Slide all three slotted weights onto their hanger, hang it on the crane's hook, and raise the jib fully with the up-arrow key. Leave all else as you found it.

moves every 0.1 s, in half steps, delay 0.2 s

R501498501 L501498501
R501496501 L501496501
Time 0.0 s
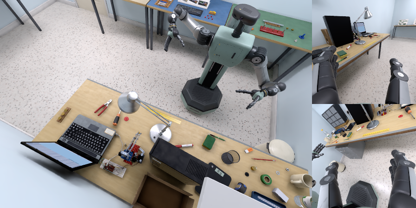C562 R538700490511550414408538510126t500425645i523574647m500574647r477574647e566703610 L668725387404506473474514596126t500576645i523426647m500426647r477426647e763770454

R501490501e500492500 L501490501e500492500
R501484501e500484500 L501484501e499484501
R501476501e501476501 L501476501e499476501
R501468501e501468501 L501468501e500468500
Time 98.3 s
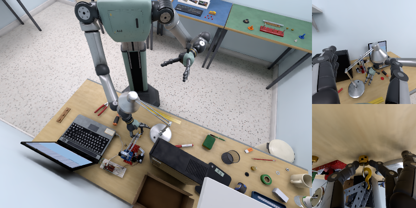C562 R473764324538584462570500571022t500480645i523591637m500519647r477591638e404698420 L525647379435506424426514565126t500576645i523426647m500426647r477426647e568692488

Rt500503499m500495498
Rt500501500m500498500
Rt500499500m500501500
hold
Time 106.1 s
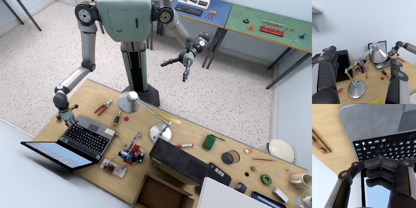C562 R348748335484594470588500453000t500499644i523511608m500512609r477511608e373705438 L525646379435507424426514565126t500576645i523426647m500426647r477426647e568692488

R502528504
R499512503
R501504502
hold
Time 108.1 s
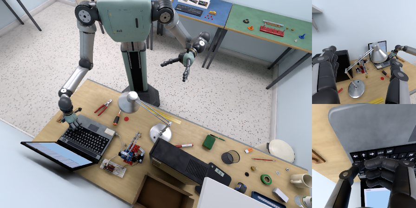C562 R348759336484594469588500453000t500500645i523511608m500512608r477511608e367705441 L525646379435507424426514565126t500576645i523426647m500426647r477426647e568692488

R499498503
R501498502
hold
hold
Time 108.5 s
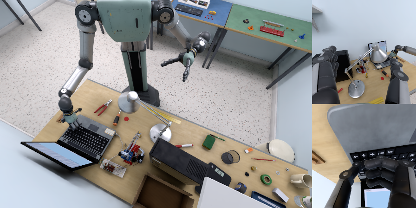C562 R348759336484594469588500453000t500500645i523511608m500512608r477511608e367705441 L525646379435507424426514565126t500576645i523426647m500426647r477426647e568692488

hold
hold
hold
hold
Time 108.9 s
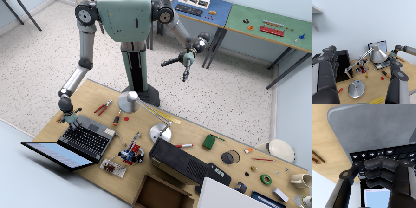C562 R348759336484594469588500453000t500500645i523511608m500512608r477511608e367705441 L525646379435507424426514565126t500576645i523426647m500426647r477426647e568692488

hold
hold
hold
hold
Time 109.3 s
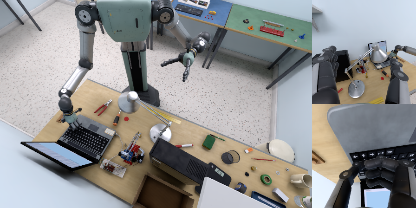C562 R348759336484594469588500453000t500500645i523511608m500512608r477511608e367705441 L525646379435507424426514565126t500576645i523426647m500426647r477426647e568692488

hold
hold
hold
Rt500499501
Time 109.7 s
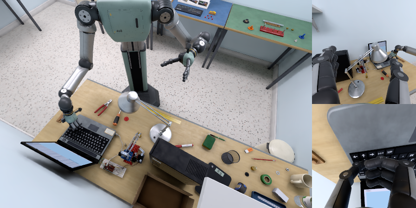C562 R348759336484594469588500453000t500500645i523511608m500512608r477511608e367705441 L525646379435507424426514565126t500576645i523426647m500426647r477426647e568692488

hold
hold
hold
hold
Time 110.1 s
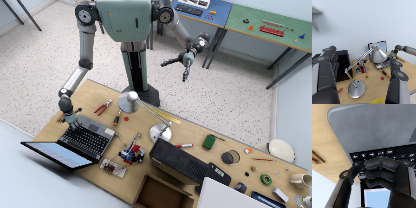C562 R348759336484594469588500453000t500500645i523511608m500512608r477511608e367705441 L525646379435507424426514565126t500576645i523426647m500426647r477426647e568692488

hold
hold
hold
hold
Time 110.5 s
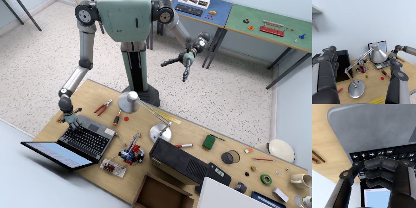C562 R348759336484594469588500453000t500500645i523511608m500512608r477511608e367705441 L525646379435507424426514565126t500576645i523426647m500426647r477426647e568692488

hold
hold
hold
Rt500498500
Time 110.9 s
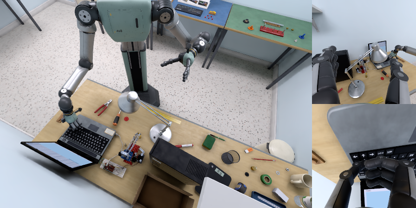C562 R348759336484594469588500453000t500500645i523511608m500512608r477511608e367705441 L525646379435507424426514565126t500576645i523426647m500426647r477426647e568692488

hold
hold
Rt500499500
R499500503
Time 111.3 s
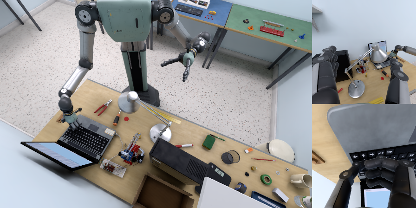C562 R348759336484594469588500453000t500500645i523511608m500512608r477511608e367705441 L525646379435507424426514565126t500576645i523426647m500426647r477426647e568692488

hold
hold
hold
hold
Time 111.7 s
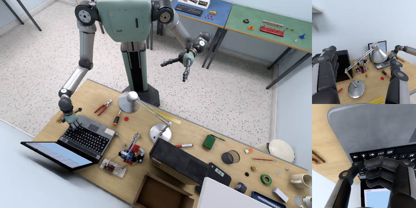C562 R348759336484594469588500453000t500500645i523511608m500512608r477511608e367705441 L525646379435507424426514565126t500576645i523426647m500426647r477426647e568692488

Rt500500501
hold
hold
hold
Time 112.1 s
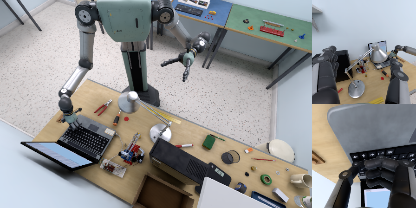C562 R348759336484594469588500453000t500500645i523511608m500512608r477511608e367705441 L525646379435507424426514565126t500576645i523426647m500426647r477426647e568692488

hold
hold
hold
Rt500499501
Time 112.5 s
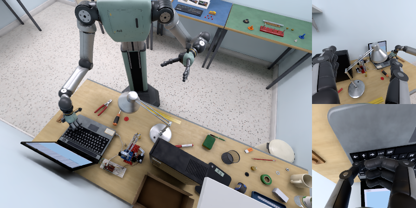C562 R348759336484594469588500453000t500500645i523511608m500512608r477511608e367705441 L525646379435507424426514565126t500576645i523426647m500426647r477426647e568692488

hold
hold
hold
hold
